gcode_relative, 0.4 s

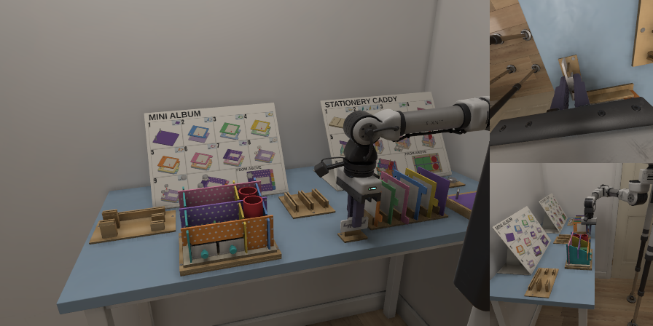R 554 105 48, 0 0 -100, 99 15 0, 10. Base. Camera -84 383 443, 94 -4 -34, -6 -100 -5

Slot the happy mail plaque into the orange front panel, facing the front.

G91 G1 X-0.2 Y0.0 Z11.9 A0.0 B0.0 C0.0 S0.1
